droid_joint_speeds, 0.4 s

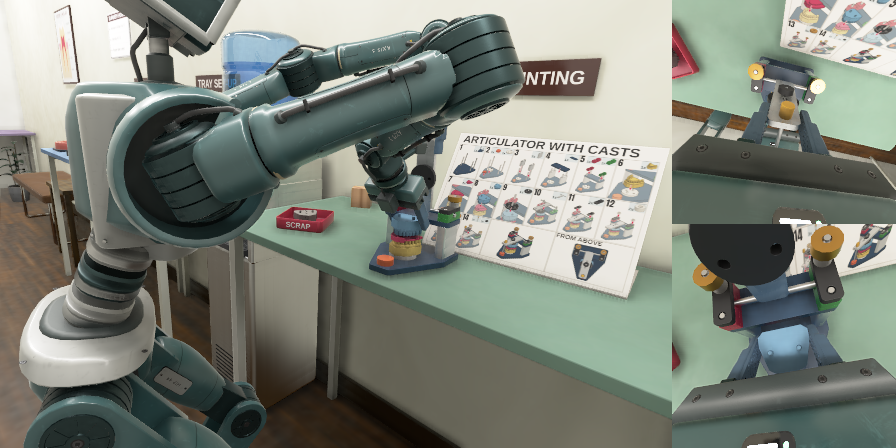R joints 116 28 -116 118 -117 53 -101, 488 -27 92, 59 27 -77, 42 -91 0, 62. L joints 119 -2 -103 45 -59 101 -109, 534 -4 241, -1 0 -100, 41 -91 0, 40. Torso joints 302. Base. Camera -4 -703 313, 41 87 -28, 91 -42 4

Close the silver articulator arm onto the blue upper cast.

[-0.03, -0.01, -0.01, 0.00, -0.04, 0.00, 0.03, 0.47, 0.00, 0.00, 0.00, 0.00, 0.00, 0.00, 0.00, 0.65, 0.000, 0.000, 0.000, 0.000]
